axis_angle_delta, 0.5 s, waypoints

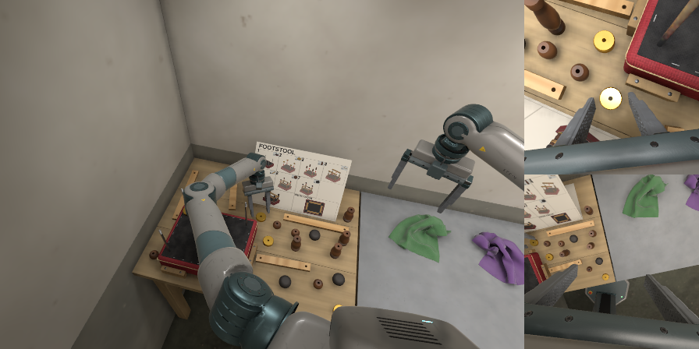R 602 32 516, 0 0 -100, 0 -100 0, 128. L 557 524 42, -20 -26 -94, -78 63 0, 63. Base. Camera -55 121 1176, 54 35 -76, 57 -82 3

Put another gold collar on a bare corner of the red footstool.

right position: 0.1 0.0 0.0; rotation: 0.61 0.76 -0.25 0.1
left position: -0.3 -0.8 -2.4; rotation: 1.00 -0.02 0.07 0.4
base: 0.0 0.0 0.0
